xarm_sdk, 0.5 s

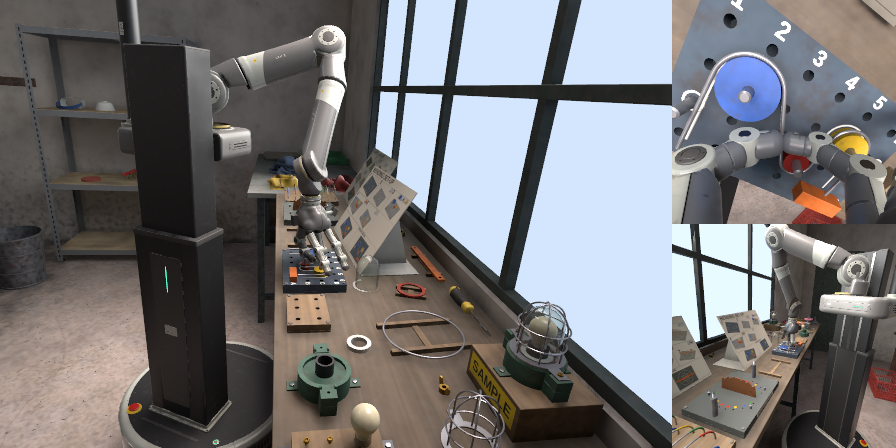R 42 -366 40, -1 -5 -100, -52 -85 5, 0, tips 0 -11 158, 30 126 155, 0 7 160, -30 126 155. Base. Camera -964 -795 531, 89 32 -32, 35 -93 6
arm.set_servo_cartesian([42.1, -365.9, 40.3, 177.0, -1.0, -31.1])
arm.set_gripper_position(0)
arm.move_thumb(0.0, -11.5, 157.9)
arm.move_index(30.3, 125.9, 155.1)
arm.move_middle(0.0, 6.7, 160.2)
arm.move_ring(-30.3, 126.3, 155.2)
base.move(0.0, 0.0, 0.0)

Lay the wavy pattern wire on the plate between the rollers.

arm.set_servo_cartesian([42.5, -366.5, 31.6, 176.9, -1.1, -31.0])
arm.move_thumb(0.0, 5.0, 146.0)
arm.move_index(30.3, 125.9, 155.0)
arm.move_middle(0.0, -19.0, 140.1)
arm.move_ring(-30.3, 127.1, 154.6)
base.move(0.1, 0.0, 0.0)
